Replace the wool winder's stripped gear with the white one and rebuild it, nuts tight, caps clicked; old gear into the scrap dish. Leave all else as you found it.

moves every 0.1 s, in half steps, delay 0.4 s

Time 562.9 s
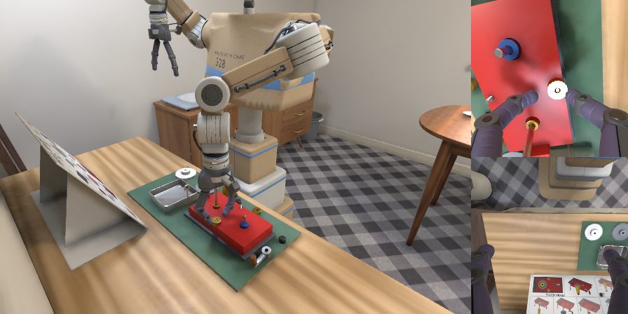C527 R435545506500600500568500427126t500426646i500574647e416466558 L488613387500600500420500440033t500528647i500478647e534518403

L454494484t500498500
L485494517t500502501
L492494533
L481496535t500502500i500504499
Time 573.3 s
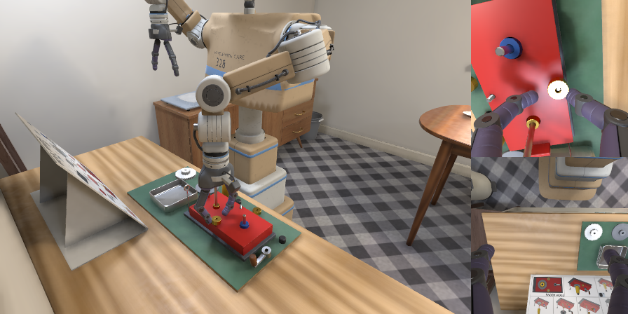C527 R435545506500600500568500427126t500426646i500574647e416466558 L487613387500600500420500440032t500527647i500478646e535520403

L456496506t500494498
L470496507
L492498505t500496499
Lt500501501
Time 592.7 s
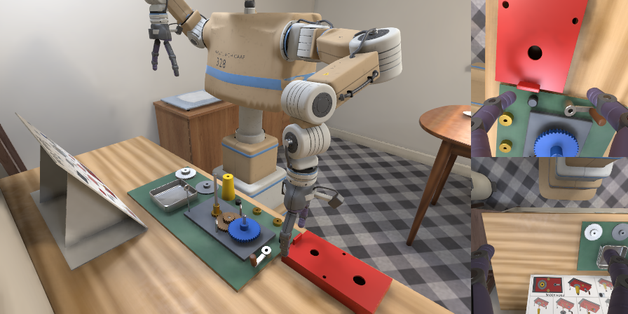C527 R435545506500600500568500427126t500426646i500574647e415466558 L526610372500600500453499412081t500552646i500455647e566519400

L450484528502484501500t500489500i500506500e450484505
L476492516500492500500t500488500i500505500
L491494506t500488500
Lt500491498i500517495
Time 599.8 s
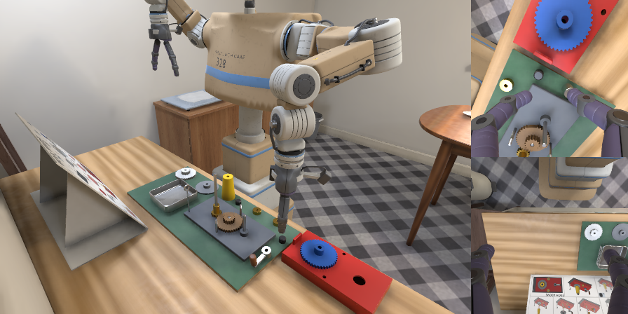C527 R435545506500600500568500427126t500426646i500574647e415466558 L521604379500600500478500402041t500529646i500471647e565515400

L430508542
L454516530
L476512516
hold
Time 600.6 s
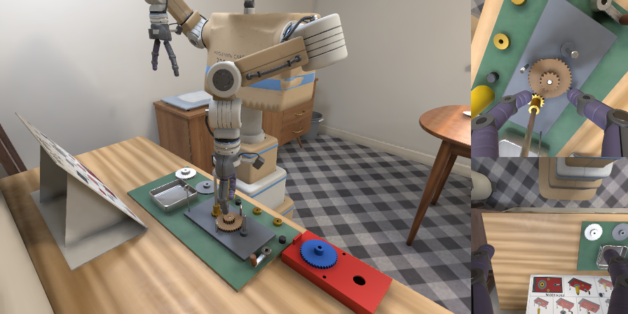C527 R435545506500600500569500427126t500426646i500574647e416466558 L493606394500600500478500402041t500529646i500471647e541514401

L503496502
hold
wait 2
L501512503498502499500
L501528503
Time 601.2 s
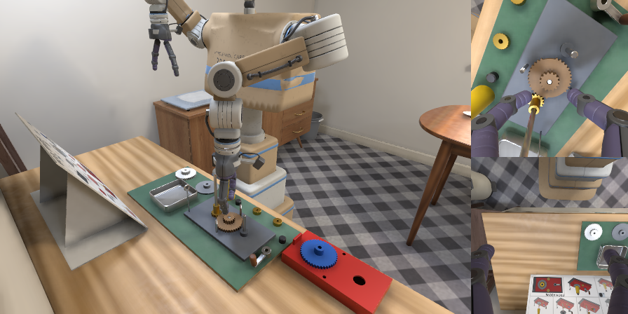C527 R435545506500600500568500427126t500426646i500574647e416466558 L494606394500600500478500402041t500529646i500471647e542514401

L501538503
L501542503
L501534503
L501522503
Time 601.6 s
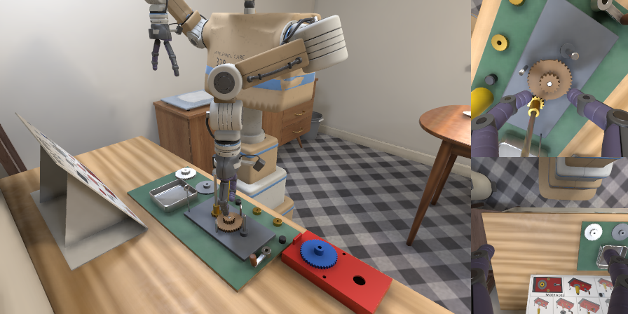C527 R435545506500600500568500427126t500426646i500574647e416466558 L494609394500600500477500403041t500529646i500471647e541515401

L501510503
hold
hold
hold
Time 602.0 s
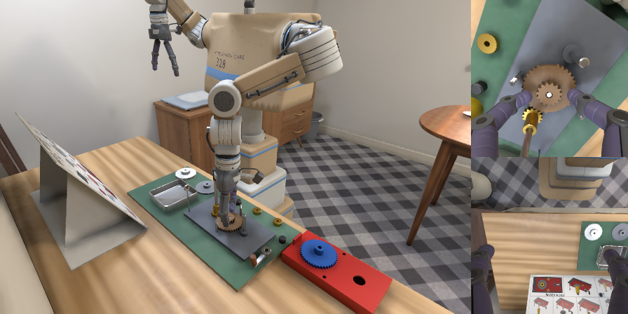C527 R435545506500600500568500427126t500426646i500574647e416466558 L494617394501600500477500403041t500529646i500471647e539520402

Lt500495500i500505500
hold
Lt500495500i500505500
Lt500495500i500505500
Lt500495500i500505500
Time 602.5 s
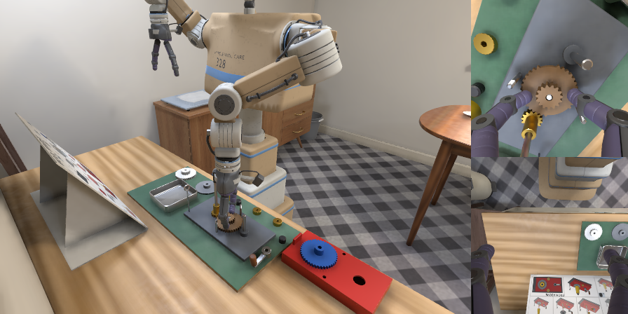C527 R435545506500600500568500427126t500426646i500574647e416466558 L494618394500600500477500403039t500528646i500472647e539520402

Lt500495500i500505500
Lt500499500i500501500
Lt500495498i500508497
Lt500491496i500515494
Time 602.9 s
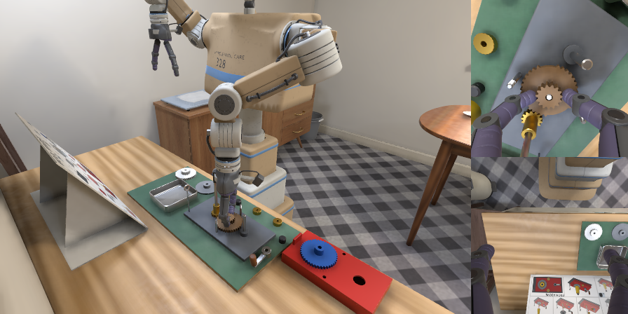C527 R435545506500600500568500427126t500426646i500574647e416466558 L494618394500600500477500403027t500521646i500478647e539520402

Lt500488495i500519493
Li500517494
Li500518494
hold
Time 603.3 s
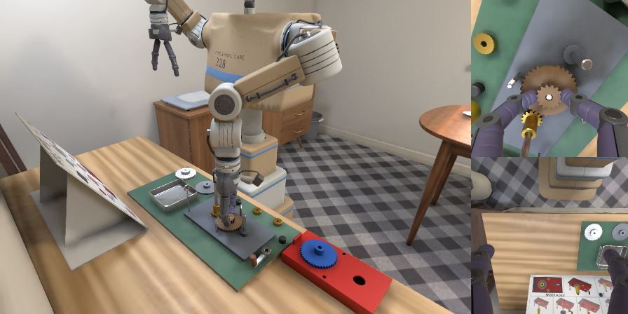C527 R435545506500600500568500427126t500426646i500574647e416466558 L494618393500600500477500403024t500520646i500480646e539520402

hold
L501486503
L501470503
L501440503
L501412503
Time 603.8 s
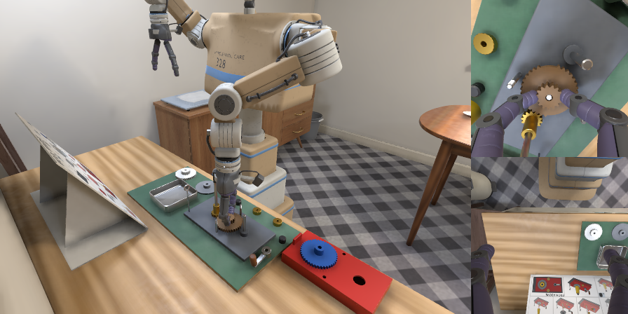C527 R435545506500600500568500427126t500426646i500574647e416466558 L494618394500600500477500403023t500519645i500480646e539520402

L501398503e510442503
L501396503e503428511
L501396503e499420518
L499406506e495430520
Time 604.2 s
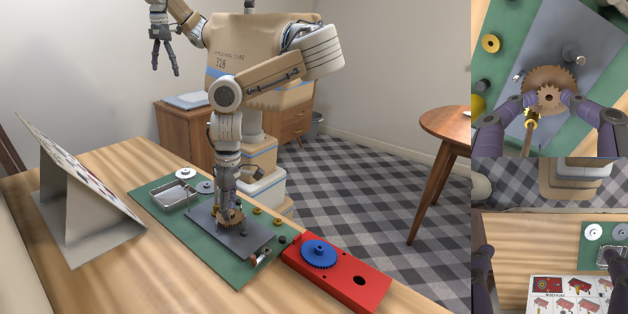C527 R435545506500600500568500427126t500426646i500574647e416466558 L494609393500600500477500403023t500519645i500480646e542514401

L483428516e480448521
L463454529e462460524
L442482545e442482523
L429502555e427500524
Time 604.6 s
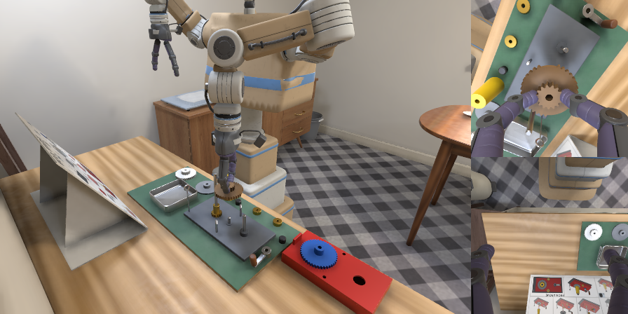C527 R435545506500600500568500427126t500426646i500574647e416466558 L494587393500600499477499403023t500520645i500480646e544498404

L424516559e423510526
L424526559
L425534558
L429538555
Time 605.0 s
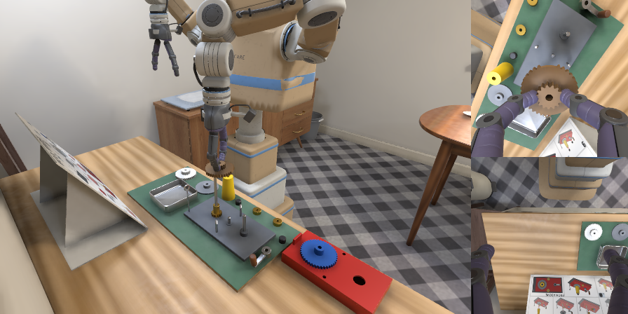C527 R435545506500600500568500427126t500426646i500574647e416466558 L484580400500600500477500403023t500519645i500480646e533493409

L433544553501500503500
L437552550
L442562545
L452566536
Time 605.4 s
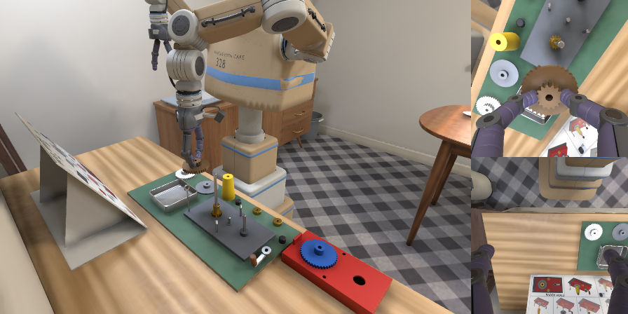C527 R435545506500600500568500427126t500426646i500574647e416466558 L468587413501600500477500403023t500519645i500480646e516499416

L471560525
L488548512
L498526503
hold
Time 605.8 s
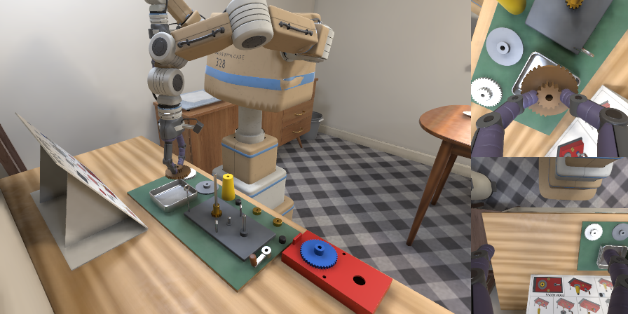C527 R435545506500600500568500427126t500426646i500574647e416466558 L454600423501600501477501403023t500519645i500480646e503510425

hold
hold
hold
hold
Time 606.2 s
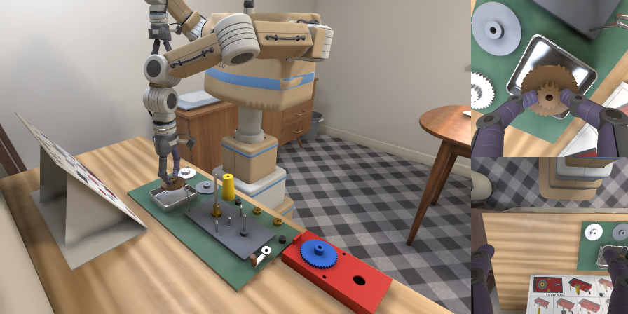C527 R435545506500600500569500427126t500426646i500574647e416466558 L451608426500600500477500403023t500519645i500480646e500515427

L504498500
hold
L504498500
hold
hold
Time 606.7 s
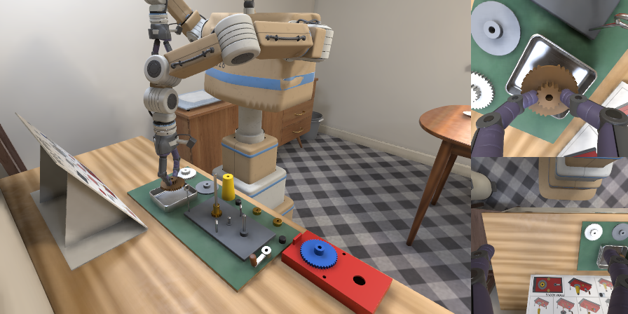C527 R435545506500600500568500427126t500426646i500574647e416466558 L451608425500600500477500403023t500519645i500480646e501515427

hold
L502512501
L502528501
L502540501
L502544501
L503536499
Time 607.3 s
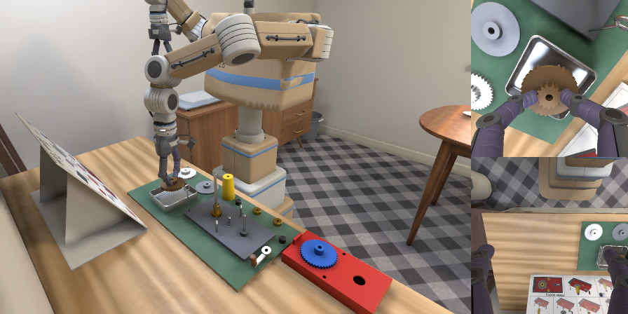C527 R435545506500600500568500427126t500426646i500574647e416466558 L451609425500600500477500403023t500519645i500480646e500516427

L503522499
hold
L503500502
hold
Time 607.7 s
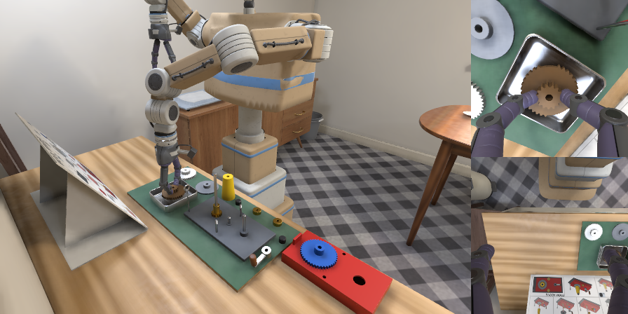C527 R435545506500600500568500427126t500426646i500574647e416466558 L451618425500600500477500403023t500519645i500480646e499522429

hold
Lt500494498i500509497
Lt500499500i500500501
Lt500502500i500498500
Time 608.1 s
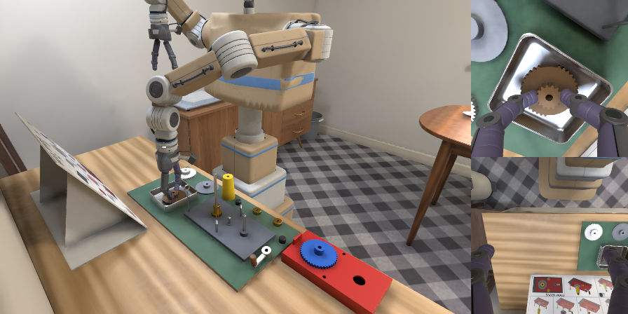C527 R435545506500600500568500427126t500426646i500574647e416466558 L451621425500600500477500403023t500520645i500480646e499523429

L503498502t500504500i500496500
Lt500508500i500492500
Lt500508500i500491500
Lt500504500i500491500
Lt500501500
L503492502i500496500
L503480502
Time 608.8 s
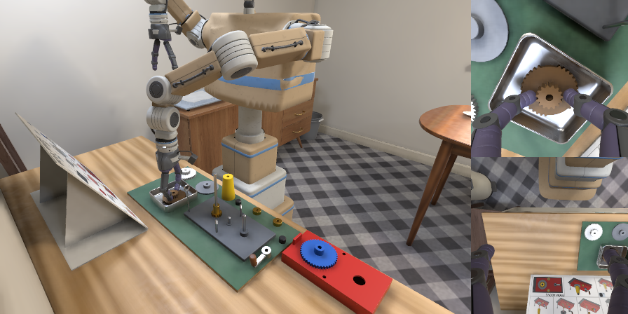C527 R435545506500600500568500427126t500426646i500574647e416466558 L451621425500600500477500403037t500528646i500474646e499523429

L503468514i500501500
L505460538i500503500
L508460568500498500500
L510468591
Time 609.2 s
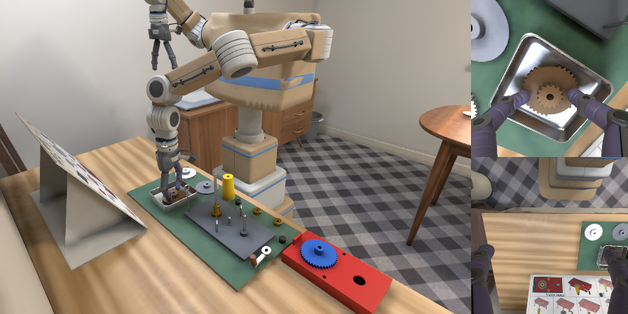C527 R435545506500600500568500427126t500426646i500574647e416466558 L451619425500600500477500403044t500529646i500468646e499522428

L510480602
L511486605
L510490595
L508494575
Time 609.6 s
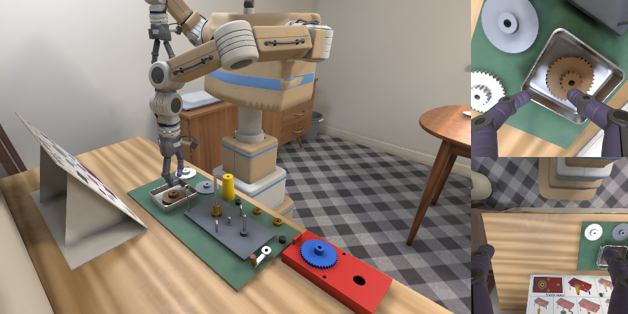C527 R435545506500600500568500427126t500426646i500574647e416466558 L452612438499600500478500402042t500529646i500471646e499517428

L507496546
L505498522
hold
L503498499
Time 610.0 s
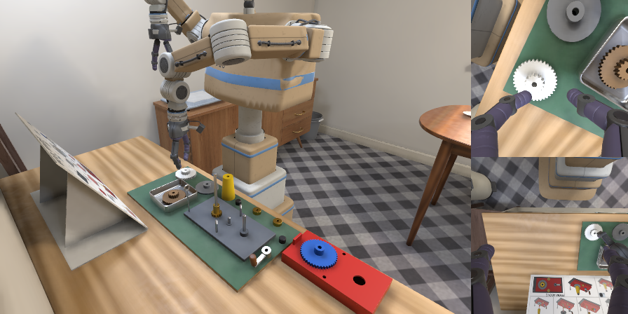C527 R435545507500600500568500427126t500426646i500574647e416466558 L453610458500600499478499402041t500529646i500471646e495517434

hold
L503504499
L503518499
L504532500
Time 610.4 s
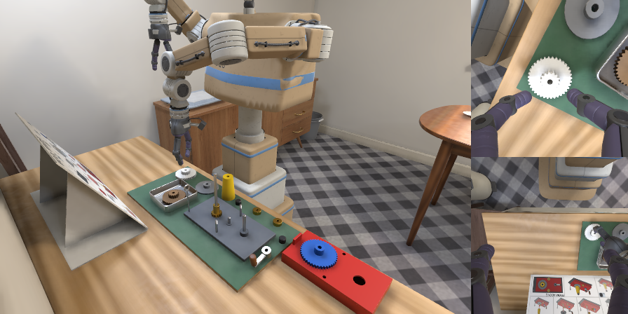C527 R435545506500600500568500427126t500426646i500574647e416466558 L454610461500600500478500402041t500529646i500471646e495517435

L504542500
L503540499
L503528499
L503514499
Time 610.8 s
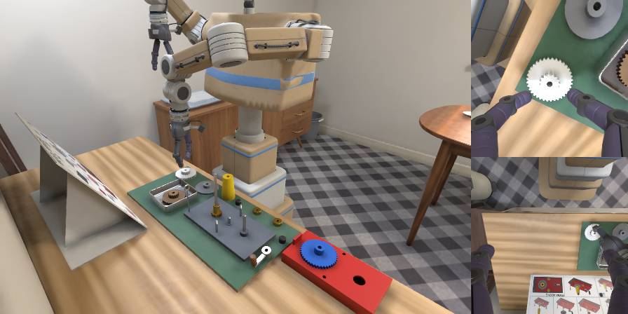C527 R435545506500600500568500427126t500426646i500574647e416466558 L454614461500600500478500402041t500529646i500471646e494520435

hold
L503500502500502500500
hold
hold
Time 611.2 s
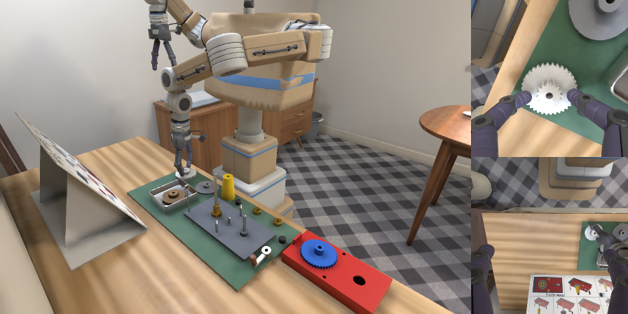C527 R435545506500600500568500427126t500426646i500574647e416466558 L454621461500600500478500402041t500529646i500471646e494525436

L503496499t500496500i500505500
hold
Lt500496500
Lt500496500i500505500
Lt500496500
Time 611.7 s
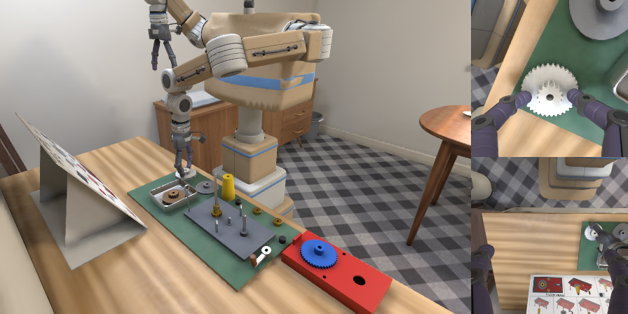C527 R435545506500600500568500427126t500426646i500574647e416466558 L454621461500600500477500403041t500529646i500471646e494525437

Lt500496500i500504500
Lt500496500i500504500
Lt500501500i500501500
Lt500496499i500507498
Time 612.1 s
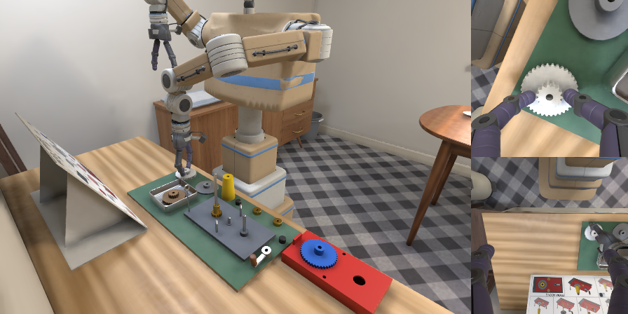C527 R435545506500600500568500427126t500426646i500574647e416466558 L454621461500600500477500403029t500523646i500477646e494525437

Lt500491497i500513495
Lt500488495i500517493
Li500516494
Lt500488496i500517494
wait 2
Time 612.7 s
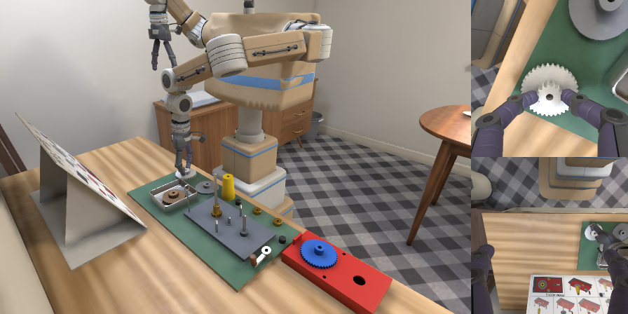C527 R435545506500600500568500427126t500426646i500574647e416466558 L454621461500600500477500403023t500520646i500480646e494525437

L502490501
L504480498
L514460481e516468477
Re500502496 L527442460e528454458
